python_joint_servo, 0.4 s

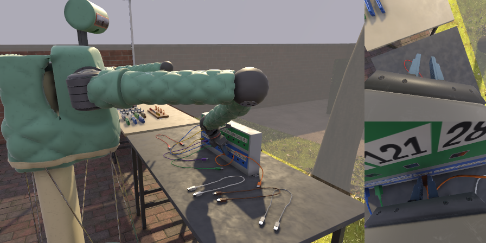R joints 95 32 -122 118 -138 61 -82, 716 -53 66, 52 7 -85, 13 -99 0, 13. L joints 68 83 -62 135 -116 108 -71, 562 509 314, 22 45 -87, 90 -44 0, 24. Torso joints 717. Base. Camera 150 -1140 590, 28 92 -28, 96 -29 -2
right.servo_j([1.657, 0.565, -2.133, 2.063, -2.400, 1.071, -1.440])
right.gripper.move(0.013)
left.servo_j([1.182, 1.451, -1.082, 2.352, -2.032, 1.878, -1.234])
left.gripper.move(0.024)
torso.move(0.717)
base.move(0.000, 0.000, 0.000)

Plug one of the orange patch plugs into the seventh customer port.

right.servo_j([1.658, 0.565, -2.133, 2.063, -2.398, 1.072, -1.441])
right.gripper.move(0.024)
left.servo_j([1.182, 1.451, -1.081, 2.353, -2.031, 1.878, -1.234])
